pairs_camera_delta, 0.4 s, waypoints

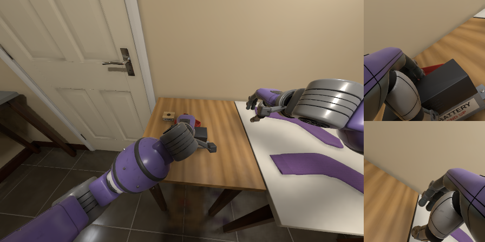R 252 -29 433, 3 48 88, 11 -88 47, 36, tips 15 22 125, 23 72 125, 6 72 125, -10 40 66. L 30 50 500, 5 48 87, -10 87 -48, 51, tips 15 -12 124, 21 -78 126, 4 -78 125, -13 -79 122. Camera 450, 0 -72 -70

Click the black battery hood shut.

R: position x=+0 y=+0 z=+0 grip=-1 thumb thumb_x=+0 thumb_y=+0 thumb_z=+0 index index_x=+0 index_y=+0 index_z=+1 middle middle_x=+0 middle_y=-1 middle_z=+0 ring ring_x=+0 ring_y=+0 ring_z=+0 | L: position x=+0 y=-1 z=-1 rotation rx=+0.6 ry=+0.3 rz=-0.3 grip=+3 thumb thumb_x=+0 thumb_y=+1 thumb_z=+0 index index_x=+0 index_y=-1 index_z=+0 middle middle_x=+0 middle_y=-1 middle_z=+0 ring ring_x=+0 ring_y=-2 ring_z=+0
